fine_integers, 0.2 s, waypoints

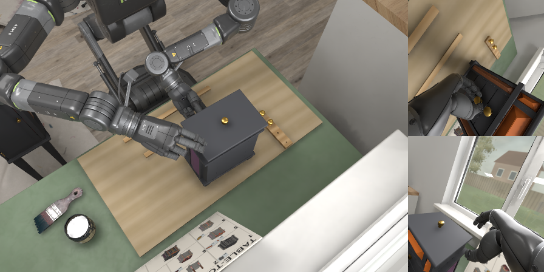R 619 -190 1088, 35 50 -79, 79 29 53, 60, tips 15 9 125, 24 84 125, 7 84 126, -10 40 66, -22 39 59. L 532 -69 936, 99 -9 7, -10 -36 93, 11, tips 15 -33 124, 24 -59 126, 7 -59 125, -10 -43 56, -22 -42 51. Base. Camera 926 -383 1887, -34 26 -90, 59 80 1
61921,-19006,108751,15579,24980,9965,6013,1450,903,12474,2365,8440,12548,684,8392,12561,-967,4043,6602,-2171,3929,5925,53155,-6934,93600,14452,8891,14595,1064,1501,-3330,12428,2393,-5903,12564,653,-5887,12534,-983,-4275,5597,-2212,-4203,5078,0,0,0

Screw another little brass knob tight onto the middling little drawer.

61927,-18976,108752,15580,24985,9947,6032,1450,910,12476,2365,8453,12549,683,8403,12564,-967,4043,6609,-2148,3917,5877,53152,-6883,93642,17102,6184,17175,0,1587,-5092,11841,2227,-5113,12267,616,-5157,12229,-997,-4223,5647,-2181,-4205,5071,7,-3,3
